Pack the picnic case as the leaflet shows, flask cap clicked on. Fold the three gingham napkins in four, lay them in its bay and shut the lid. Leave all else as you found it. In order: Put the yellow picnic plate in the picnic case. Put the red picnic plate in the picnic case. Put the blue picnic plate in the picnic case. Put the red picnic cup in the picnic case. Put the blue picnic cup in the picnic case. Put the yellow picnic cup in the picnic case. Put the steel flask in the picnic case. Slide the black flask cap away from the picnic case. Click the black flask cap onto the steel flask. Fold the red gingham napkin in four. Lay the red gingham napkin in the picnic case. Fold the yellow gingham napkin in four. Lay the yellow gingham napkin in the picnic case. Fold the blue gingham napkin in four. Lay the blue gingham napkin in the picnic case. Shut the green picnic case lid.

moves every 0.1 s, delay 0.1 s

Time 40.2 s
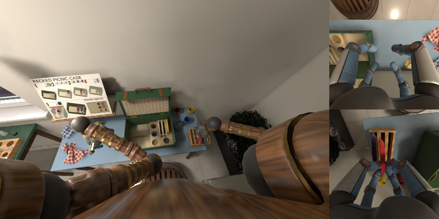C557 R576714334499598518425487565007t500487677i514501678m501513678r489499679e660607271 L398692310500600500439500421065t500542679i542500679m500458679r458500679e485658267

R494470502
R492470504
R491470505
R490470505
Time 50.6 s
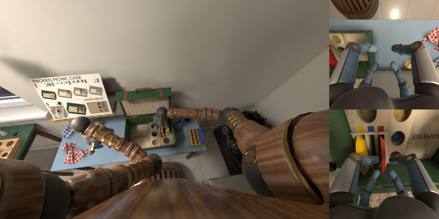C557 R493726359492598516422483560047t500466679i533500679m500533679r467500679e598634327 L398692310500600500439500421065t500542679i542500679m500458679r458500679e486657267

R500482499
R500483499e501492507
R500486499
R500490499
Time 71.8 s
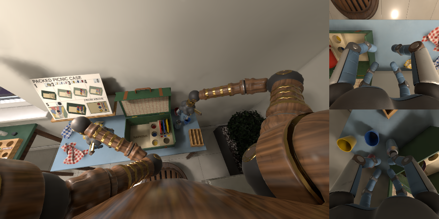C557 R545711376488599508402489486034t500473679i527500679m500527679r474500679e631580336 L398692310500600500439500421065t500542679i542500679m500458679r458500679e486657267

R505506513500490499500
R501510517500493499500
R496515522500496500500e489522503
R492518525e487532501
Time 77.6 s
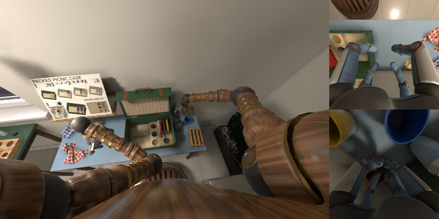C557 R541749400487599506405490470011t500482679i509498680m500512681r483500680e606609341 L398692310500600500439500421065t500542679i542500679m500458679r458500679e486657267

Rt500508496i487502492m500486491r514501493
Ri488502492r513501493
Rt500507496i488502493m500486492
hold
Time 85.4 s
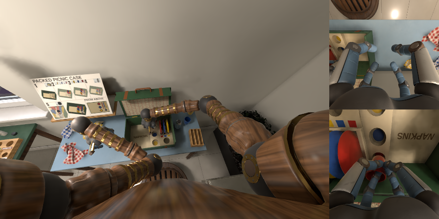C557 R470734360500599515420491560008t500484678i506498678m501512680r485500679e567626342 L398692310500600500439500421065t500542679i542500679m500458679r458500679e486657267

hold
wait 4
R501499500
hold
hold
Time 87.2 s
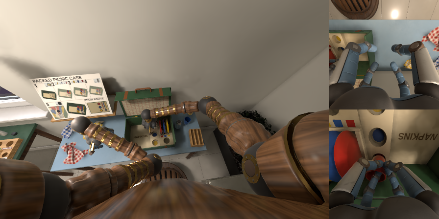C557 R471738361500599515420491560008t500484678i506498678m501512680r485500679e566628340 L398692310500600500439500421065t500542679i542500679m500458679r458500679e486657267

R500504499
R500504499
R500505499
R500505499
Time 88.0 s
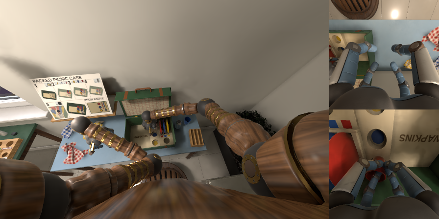C557 R471743361500599515420491560008t500484678i506498678m501512680r485500679e565630339 L398692310500600500439500421065t500542679i542500679m500458679r458500679e486657267

R500504499
R500503499
R500503499
hold
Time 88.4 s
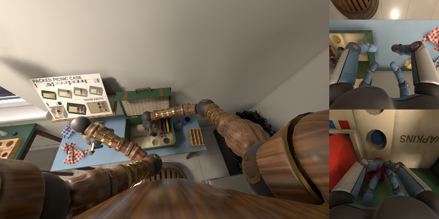C557 R470745361500599515420491560008t500484678i506498678m501512680r485500679e564631338 L398692310500600500439500421065t500542679i542500679m500458679r458500679e486657267

hold
R501499499i490502494m500487493r510500495
Rt500503499i495501498m500494497r505500498
Rt500499500i501500500m500501500r499500500
Rt500499500
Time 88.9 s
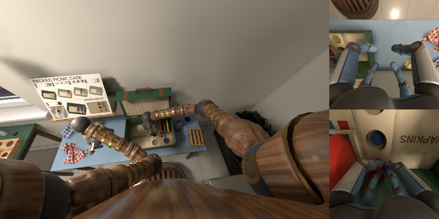C557 R470745360500599515420490560009t500484678i506498679m501512680r485500679e564631338 L398692310500600500439500421065t500542679i542500679m500458679r458500679e486657267

Rt500498499i501500499m500501499r499500499
Rt500498499i502500499m500502499r499500499
Rt500496500i504500500m500503500r497500500
Rt500491501i515501501m500512500r491500500
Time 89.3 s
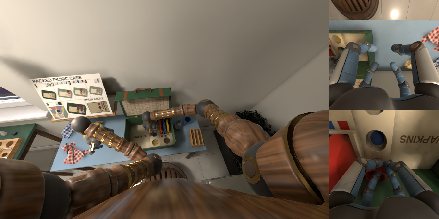C557 R470745360500599515420490560014t500481678i508498678m501515680r482500679e564631338 L398692310500600500439500421065t500542679i542500679m500458679r458500679e486657267

Rt500490501i518501501m500513500r490500500
Rt500494501
Rt500499500i509501500r496500500
Rm499502499r499500500
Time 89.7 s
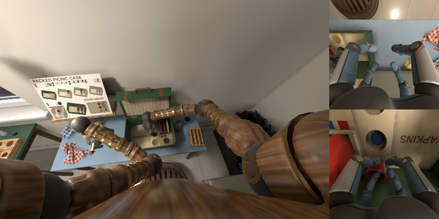C557 R470745360500599515420490560035t500471679i524499679m501526679r473500679e564631338 L398692310500600500439500421065t500542679i542500679m500458679r458500679e486657267

hold
hold
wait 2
R500494499e500495504
R501487499t500497500i503500500m500503500r497500500
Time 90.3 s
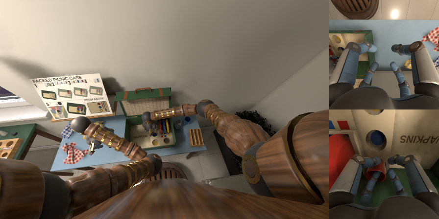C557 R470745360500599515420490560036t500472679i528500679m500528678r472500679e564631338 L398692310500600500439500421065t500542679i542500679m500458679r458500679e486657267

R501480498t500493500i507500500m500507500r493500500
R500475497
R501473495
R501475493e506490507
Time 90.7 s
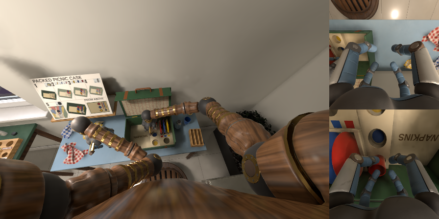C557 R471737360500599516420490560047t500466679i533500678m500533678r467500679e567628340 L398692310500600500439500421065t500542679i542500679m500458679r458500679e486657267

R501480493e504491506
R501485495e502494504
R500492497
hold
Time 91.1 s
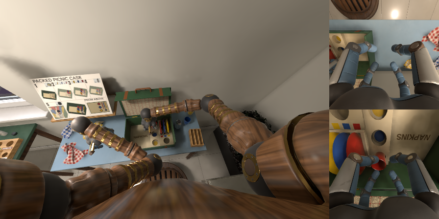C557 R471728358500599516420490560050t500465679i535500679m500535678r465500679e569624343 L398692310500600500439500421065t500542679i542500679m500458679r458500679e486657267

hold
R501496498t500497500i503500500m500503500r497500500
R503491497t500491500i509500500m500509500r491500500
R505486497t500486500i514500500m500514500r486500500
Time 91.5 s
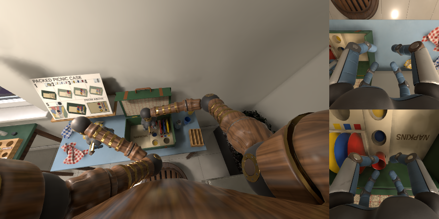C557 R471727357500599515420490560051t500465679i535500679m500536678r465500679e570624343 L398692310500600500439500421065t500542679i542500679m500458679r458500679e486657267

R506483496t500487500i513500500m500513500r487500500
R508479495
R510476494t500497500e512489506
R516476494499499498500e514486507
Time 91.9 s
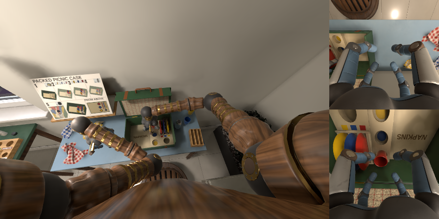C557 R474720356500599516420490560080t500450679i549500679m500550678r451500679e574622344 L398692310500600500439500421065t500542679i542500679m500458679r458500679e486657267

R523478495498498497500e517486506
R529484497498497495500e519486505
R534489498497495493500e518486505
R536493498497494493500e518486504
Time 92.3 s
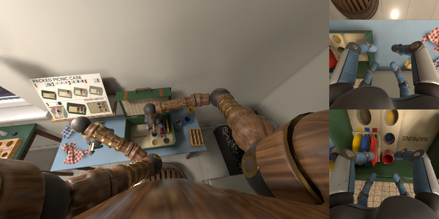C557 R483711354503599514418494557082t500449679i551500679m500551678r450500679e582616346 L398692310500600500439500421065t500542679i542500679m500458679r458500679e486657267

R537494498497495493500e518485503
R537494499497495493500
R536494500497495493500
R537497502498497495500
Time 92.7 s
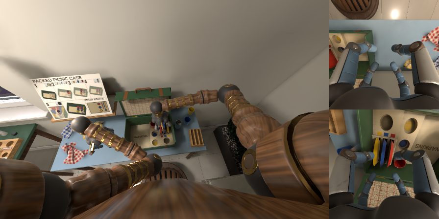C557 R500708354512599511414505550082t500449679i551500679m500551678r450500679e591609347 L398692310500600500439500421065t500542679i542500679m500458679r458500679e486657267

R537499505499498496500
R536500508e526487496
R536500509e527487494
R536501510e529489491
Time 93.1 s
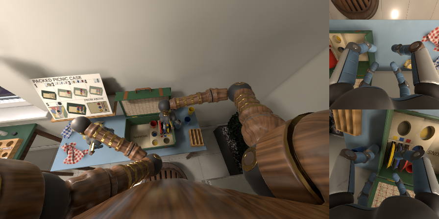C557 R516707356516598509412510546082t500449679i551500679m500551678r450500679e603604345 L398692310500600500439500421065t500542679i542500679m500458679r458500679e486657267

R536501510e529489490
R536501509e527489490
R535501509e526489489
R535501509e525489488
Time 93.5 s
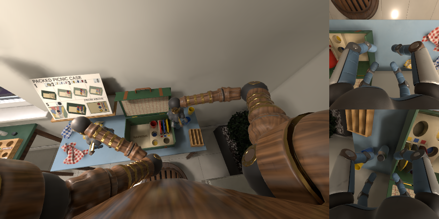C557 R532708360517598509412511546082t500449679i551500679m500551678r450500679e616599341 L398692310500600500439500421065t500542679i542500679m500458679r458500679e486657267

R536501509e525489487
R536501510e523489488
R533503510e519491489
R527508512
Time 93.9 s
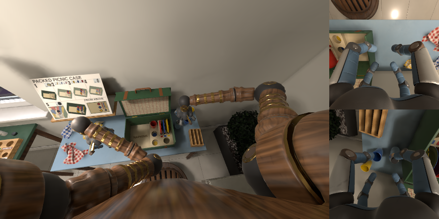C557 R549709365517598509412511546082t500449679i551500679m500551678r450500679e627594335 L398692310500600500439500421065t500542679i542500679m500458679r458500679e486657267

R521515515
R513522518
R507526519
R505529518
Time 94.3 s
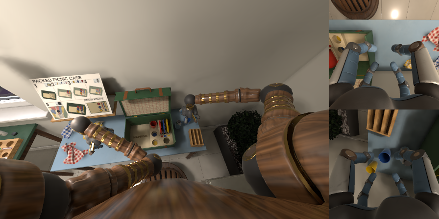C557 R558714371517598509412511546082t500449679i551500679m500551678r450500679e630595332 L398692310500600500439500421065t500542679i542500679m500458679r458500679e485657267

R504531516e486516504
R503532512e485517503
R501532506e486520500
R500531502e487520499
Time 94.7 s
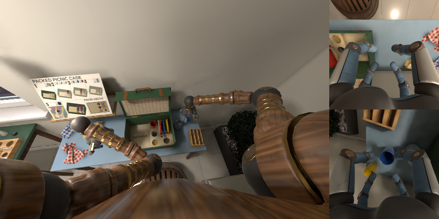C557 R561730380517598508412511546082t500449679i551500679m500551678r450500679e625602333 L398692310500600500439500421065t500542679i542500679m500458679r458500679e486657267

R499528499
R499523498
R499518499
R499513499
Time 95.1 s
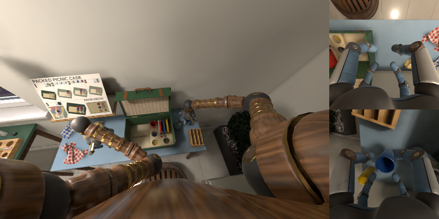C557 R561743380517598509412511546082t500449679i551500679m500551678r450500679e620610332 L398692310500600500439500421065t500542679i542500679m500458679r458500679e486657267

R499509499
hold
hold
R499499499
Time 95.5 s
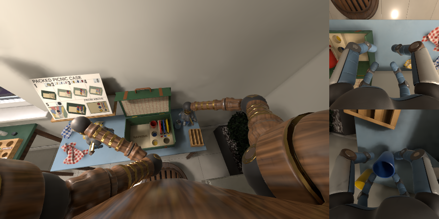C557 R561748380517598509412511546082t500449679i551500679m500551678r450500679e618613331 L398692310500600500439500421065t500542679i542500679m500458679r458500679e486657267

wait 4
R498498499
hold
R499499499
hold
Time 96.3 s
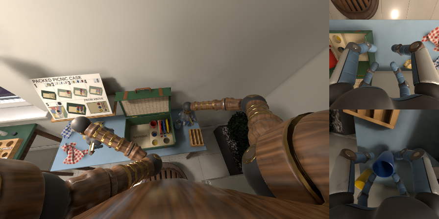C557 R561748381517598509412511546082t500449679i551500679m500551678r450500679e618613331 L398692310500600500439500421065t500542679i542500679m500458679r458500679e486657267

hold
Rt500506500i495500500m500495500r506500500
Rt500511500i489500500m500490500r511500500
Rt500512500i489500500m500489500r512500500
Rt500512500i488500500m500489500r512500500
Rt500511500i488500500m500489500r512500500
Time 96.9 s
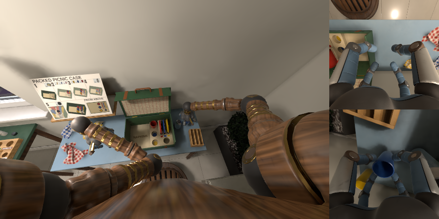C557 R561748380517598509412511546064t500459679i542500679m500543679r458500679e618613331 L398692310500600500439500421065t500542679i542500679m500458679r458500679e486657267

Rt500501500i497500500m500493500r501500500
Rt500502498i496500498m500496498r505500497
Rt500506496i491500495m500492495r510500494
Rt500509495i488501494m501490494r513501494
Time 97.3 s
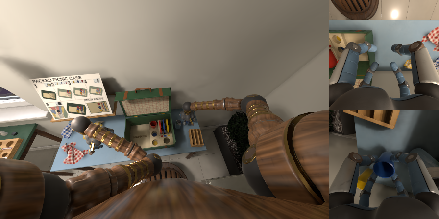C557 R561748381517598509412511546057t500462680i539500680m500539680r462500680e618613331 L398692310500600500439500421065t500542679i542500679m500458679r458500679e486657267

Rt500508496
Rt500507497i489500495r511500496
Rm500489496
hold
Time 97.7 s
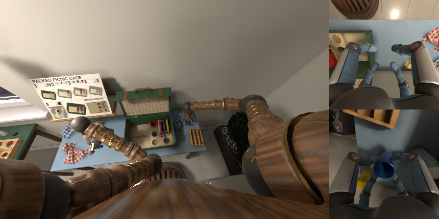C557 R561748380517598509412511546055t500464678i538500678m500539678r463500678e618613331 L398692310500600500439500421065t500542679i542500679m500458679r458500679e485657267

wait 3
R499496499
R499492499
R500488499
R500486498
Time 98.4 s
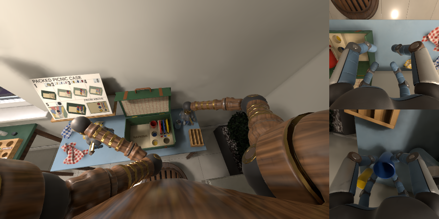C557 R561747380517598509412511546055t500464678i538500678m500539678r463500678e619612331 L398692310500600500439500421065t500542679i542500679m500458679r458500679e486657267

R499485498e503490504
R499485499
R499485499
R499486499
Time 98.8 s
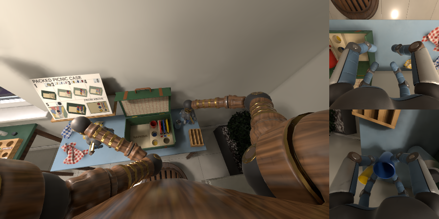C557 R561740380517598509412511547055t500464678i538500678m500539678r463500678e621608332 L398692310500600500439500421065t500542679i542500679m500458679r458500679e485657267

R499488499
R500491499
hold
R499498499
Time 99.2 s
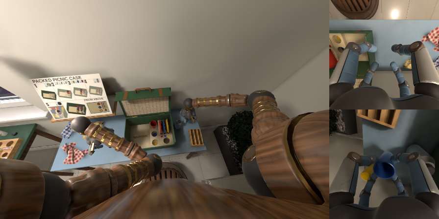C557 R561735380517598509412511546055t500464678i538500678m500539678r463500678e623606332 L398692310500600500439500421065t500542679i542500679m500458679r458500679e486657267

hold
hold
R499495499
R499490498
R498485498
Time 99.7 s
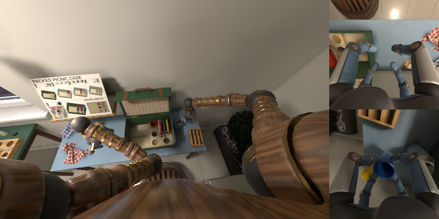C557 R561735380517598509412511546055t500464678i538500678m500539678r463500678e623605332 L398692310500600500439500421065t500542679i542500679m500458679r458500679e486657267

R498482498
R498478498e504486504
R497475497e504484505
R495470496e505483504
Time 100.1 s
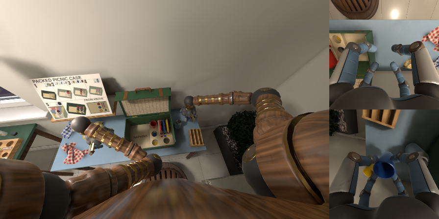C557 R560727380517598509412511547055t500464678i538500678m500539678r463500678e626601333 L398692310500600500439500421065t500542679i542500679m500458679r458500679e485657267

R493468493e505484503
R490469490e503485504
R487472487
R483474485
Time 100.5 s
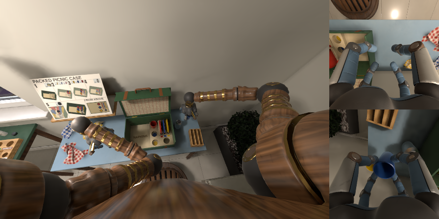C557 R557714377517598509412511547055t500464678i538500678m500539678r463500678e628593334 L398692310500600500439500421065t500542679i542500679m500458679r458500679e486657267

R480476482
R479478481
R478480481
R476483481e488498510
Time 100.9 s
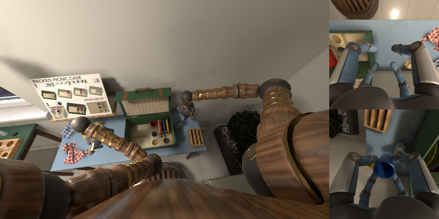C557 R551705371517598509412511547055t500464678i538500678m500539678r463500678e628590336 L398692310500600500439500421065t500542679i542500679m500458679r458500679e485657267

R474487481e486500511
R472492481499500501500e485506509
R469495481e482510509
R469497481500500501500e479510510
